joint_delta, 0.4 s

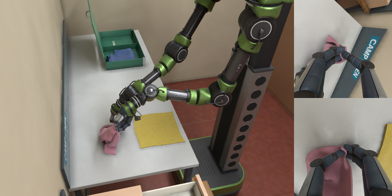R joints -25 31 40 -33 -36 -133, 652 7 814, 6 -1 -100, -100 3 -6, 0, tips 0 -5 141, 12 9 144, -12 10 144. L joints -12 7 91 -55 -39 -123, 674 193 978, 54 20 -82, 77 28 58, 0, tips 0 4 142, 12 -4 143, -12 -7 144. Torso joints 737. Base. Camera 752 1120 1953, -18 -74 -65, -97 23 1

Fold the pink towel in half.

R501505488496506505500t500520488i500481491m500481491 Lt500478486i500517491m500520489 B500500500
